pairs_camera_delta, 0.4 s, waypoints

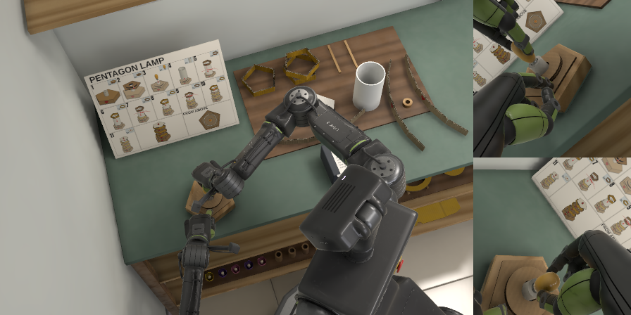R -88 92 1812, 7 43 90, -67 -65 36, 10, tips 16 29 124, 15 65 125, 7 45 70, -10 42 62, -21 40 56. L -84 222 1822, 9 31 95, 9 94 -32, 0, tips 32 -78 94, 28 -109 122, 6 -40 64, -10 -37 58, -22 -37 55. Base. Camera 1740, -9 -46 -88

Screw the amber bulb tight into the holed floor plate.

R: position x=+0 y=+0 z=+0 grip=+2 thumb thumb_x=-12 thumb_y=+0 thumb_z=+0 index index_x=+11 index_y=+1 index_z=+0 middle middle_x=+0 middle_y=+0 middle_z=-1 ring ring_x=+0 ring_y=+0 ring_z=+0 little little_x=+0 little_y=+0 little_z=+0 | L: position x=+1 y=+4 z=+4 rotation rx=-1.4 ry=+0.0 rz=+0.1 thumb thumb_x=+1 thumb_y=+0 thumb_z=+0 index index_x=+0 index_y=+6 index_z=+2 middle middle_x=+0 middle_y=+1 middle_z=+0 ring ring_x=+0 ring_y=+0 ring_z=+0 little little_x=+0 little_y=+0 little_z=+0 | base forward=+0 left=+0 turn_left=+0.0
